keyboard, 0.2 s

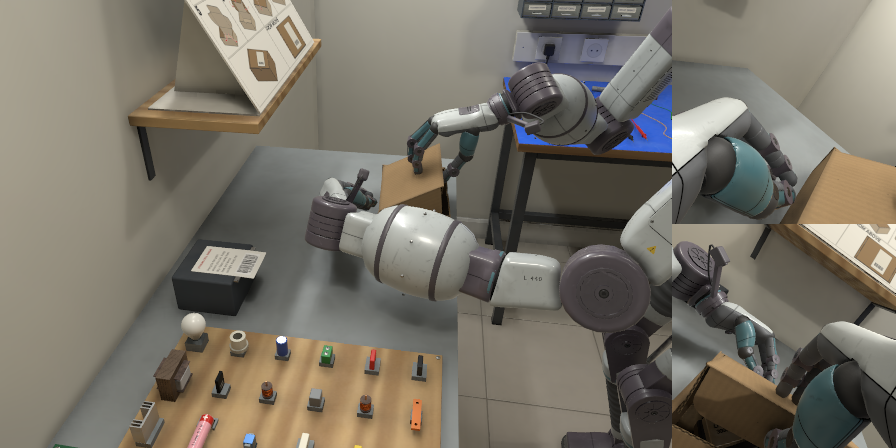R 199 545 1041, -33 94 4, -93 -34 12, 39, tips 21 29 153, 30 87 154, 6 89 154. L 64 620 1039, 67 47 58, 66 0 -75, 0, tips 21 -53 153, 30 -68 155, 6 -64 154. Base. Camera 1467, -1 55 84, 100 1 0

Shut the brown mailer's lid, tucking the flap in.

R> d9 f1 s1 k1 l7 x4
